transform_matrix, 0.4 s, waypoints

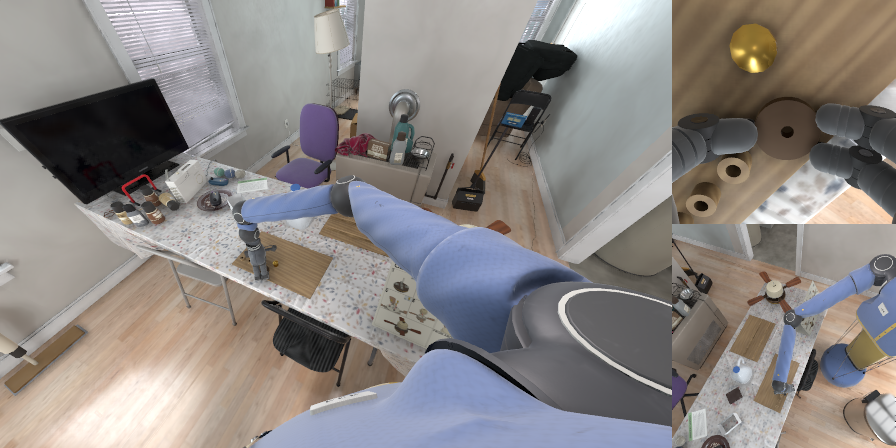R 819 49 759, -1 0 -100, -98 18 1, 38, tips 0 -30 158, 15 31 160, -15 30 160. Base. Head -23 46. Camera 133 -35 1698, 64 -27 -72, -39 -92 0
matrix: -0.180 -0.984 -0.010 0.819 -0.984 0.180 0.003 0.049 -0.001 0.011 -1.000 0.759; gripper: 0.038; thumb: 0.000 -0.030 0.158; index: 0.015 0.031 0.160; middle: -0.015 0.030 0.160
base: 0.000 0.000 0.000
head: -0.399 0.799

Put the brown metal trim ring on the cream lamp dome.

matrix: -0.180 -0.984 -0.010 0.818 -0.984 0.180 0.003 0.047 -0.001 0.011 -1.000 0.789; gripper: 0.023; thumb: 0.000 -0.026 0.156; index: 0.015 0.027 0.159; middle: -0.015 0.026 0.159
head: -0.397 0.799
